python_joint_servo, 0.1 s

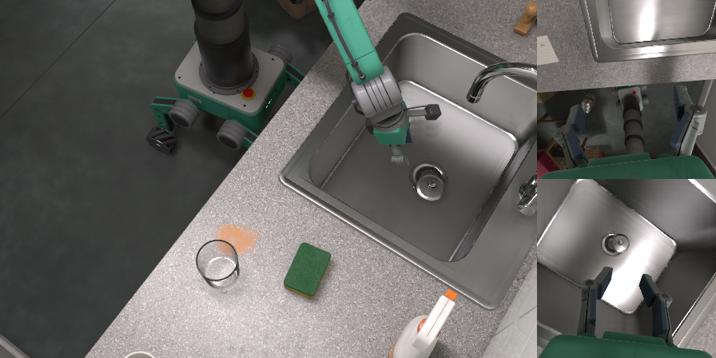R joints 124 -8 -19 84 56 -32 -61, 661 -323 214, 35 10 -93, 25 -97 -1, 44. L joints 119 0 74 80 122 81 -107, 471 -54 372, 0 0 -100, 0 -100 0, 116. Torso joints 343. Camera 736 -965 1403, -23 35 -91, 89 46 -5
right.servo_j([2.165, -0.144, -0.331, 1.465, 0.975, -0.557, -1.064])
right.gripper.move(0.044)
left.servo_j([2.085, 0.001, 1.288, 1.393, 2.129, 1.418, -1.868])
left.gripper.move(0.116)
torso.move(0.343)

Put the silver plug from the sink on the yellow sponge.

right.servo_j([2.056, -0.099, -0.250, 1.375, 1.008, -0.440, -1.131])
right.gripper.move(0.041)
